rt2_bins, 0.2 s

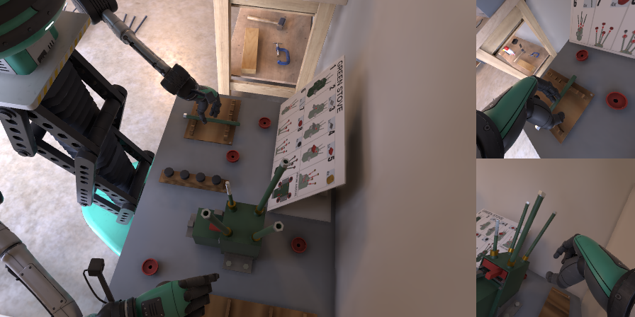R 443 -366 230, 59 49 -64, 68 14 72, 20, tips 15 23 124, 15 71 125, 7 43 74, -10 40 66, -21 39 60. L 331 139 89, 4 -19 -98, -43 -89 16, 28, tips 15 -25 124, 24 -68 125, 7 -68 126, -10 -40 66, -22 -39 60. Base. Camera 511 -445 883, -7 49 -87, 99 17 2

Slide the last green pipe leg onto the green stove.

0 128 128 128 128 128 128 202 128 128 128 128 128 128 128 128 128 128 128 128 128 128 128 123 150 121 126 134 178 181 128 128 128 128 128 128 128 128 128 128 128 128 128 128 128 128 128 128
